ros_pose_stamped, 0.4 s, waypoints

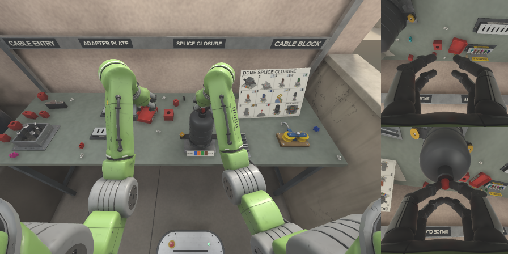R 620 -53 1098, 47 12 -87, -25 97 0, 11, tips 18 -12 146, 18 15 147, -18 5 146, -18 -7 146. L 587 190 1132, 50 0 -87, 0 100 0, 32, tips 18 24 147, 18 -24 147, -18 -24 147, -18 24 147. Base. Head 0 52. Camera 109 1 1599, 61 0 -79, 0 -100 0
right_pose: {position: {x: 0.6198, y: -0.0531, z: 1.0980}, orientation: {x: -0.124, y: 0.960, z: 0.031, w: 0.250}}
right_gripper: {position: 0.0110}
right_thumb: {thumb_x: 0.0183, thumb_y: -0.0116, thumb_z: 0.1465}
right_index: {index_x: 0.0184, index_y: 0.0154, index_z: 0.1465}
right_middle: {middle_x: -0.0184, middle_y: 0.0047, middle_z: 0.1460}
right_ring: {ring_x: -0.0184, ring_y: -0.0070, ring_z: 0.1457}
left_pose: {position: {x: 0.5874, y: 0.1901, z: 1.1319}, orientation: {x: -0.002, y: 0.966, z: 0.000, w: 0.257}}
left_gripper: {position: 0.0317}
left_thumb: {thumb_x: 0.0180, thumb_y: 0.0239, thumb_z: 0.1467}
left_index: {index_x: 0.0184, index_y: -0.0238, index_z: 0.1467}
left_middle: {middle_x: -0.0184, middle_y: -0.0240, middle_z: 0.1466}
left_ring: {ring_x: -0.0184, ring_y: 0.0236, ring_z: 0.1467}
base: {forward: 0.0000, left: 0.0000, turn_left: 0.000}
head: {pan: 0.000, tilt: 0.909}

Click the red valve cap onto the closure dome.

right_pose: {position: {x: 0.6194, y: -0.0537, z: 1.0978}, orientation: {x: -0.123, y: 0.958, z: 0.034, w: 0.255}}
right_gripper: {position: 0.0102}
right_thumb: {thumb_x: 0.0182, thumb_y: -0.0122, thumb_z: 0.1462}
right_index: {index_x: 0.0184, index_y: 0.0159, index_z: 0.1470}
right_middle: {middle_x: -0.0184, middle_y: 0.0052, middle_z: 0.1457}
right_ring: {ring_x: -0.0184, ring_y: -0.0071, ring_z: 0.1458}
left_pose: {position: {x: 0.5871, y: 0.1898, z: 1.1318}, orientation: {x: -0.002, y: 0.966, z: 0.000, w: 0.260}}
left_thumb: {thumb_x: 0.0179, thumb_y: 0.0239, thumb_z: 0.1467}
left_index: {index_x: 0.0184, index_y: -0.0239, index_z: 0.1466}
left_middle: {middle_x: -0.0184, middle_y: -0.0232, middle_z: 0.1465}
left_ring: {ring_x: -0.0184, ring_y: 0.0228, ring_z: 0.1466}
base: {forward: 0.0005, left: -0.0003, turn_left: 0.000}
